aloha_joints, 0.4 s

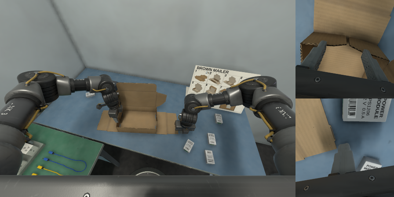R joints 74 27 -119 103 -62 -22 -12, 407 -227 31, 0 -6 -100, -6 -100 7, 0. L joints 76 25 -106 89 -69 -12 60, 499 202 80, -1 0 -100, 100 -6 -1, 70. Torso joints 863. Base. Head 0 52. Camera 120 -1 752, 62 0 -79, 0 -100 0
[1.324, 0.444, -1.844, 1.557, -1.196, -0.208, 1.044, 0.63, 1.288, 0.473, -2.069, 1.802, -1.075, -0.392, -0.205, 0.00, 0.863, 0.000, 0.000, 0.000, 0.001, 0.907]

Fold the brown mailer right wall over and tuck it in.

[1.306, 0.439, -1.851, 1.524, -1.166, -0.217, 1.017, 0.64, 1.288, 0.466, -2.066, 1.774, -1.072, -0.376, -0.223, 0.00, 0.862, 0.000, 0.000, 0.000, 0.001, 0.906]
